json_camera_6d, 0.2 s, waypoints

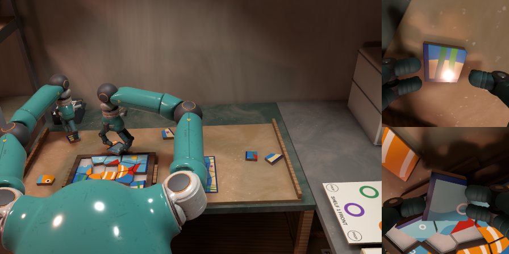R -280 78 1434, 3 83 55, 91 20 -36, 40, tips 0 -29 130, 12 28 130, -12 29 130. L -487 32 1557, 5 84 53, 53 43 -73, 48, tips 0 33 130, 12 -32 132, -12 -33 132. Base. Camera 900, -4 -84 -55
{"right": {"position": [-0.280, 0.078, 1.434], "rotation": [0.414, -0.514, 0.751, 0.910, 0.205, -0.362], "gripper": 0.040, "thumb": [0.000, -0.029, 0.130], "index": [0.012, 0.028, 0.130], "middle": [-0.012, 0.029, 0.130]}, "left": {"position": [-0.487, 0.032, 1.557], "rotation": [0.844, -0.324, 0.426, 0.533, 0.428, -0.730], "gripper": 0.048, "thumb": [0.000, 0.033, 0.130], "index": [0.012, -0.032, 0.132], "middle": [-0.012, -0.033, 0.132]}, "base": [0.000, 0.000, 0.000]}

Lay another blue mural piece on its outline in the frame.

{"right": {"position": [-0.340, 0.093, 1.414], "rotation": [0.009, -0.549, 0.836, 1.000, -0.020, -0.024], "gripper": 0.026, "thumb": [0.000, -0.017, 0.125], "index": [0.012, 0.020, 0.127], "middle": [-0.012, 0.020, 0.127]}, "left": {"position": [-0.488, 0.035, 1.559], "rotation": [0.842, -0.329, 0.427, 0.536, 0.433, -0.724], "gripper": 0.049, "thumb": [0.000, 0.034, 0.131], "index": [0.012, -0.032, 0.132], "middle": [-0.012, -0.032, 0.132]}, "base": [0.000, 0.000, 0.000]}
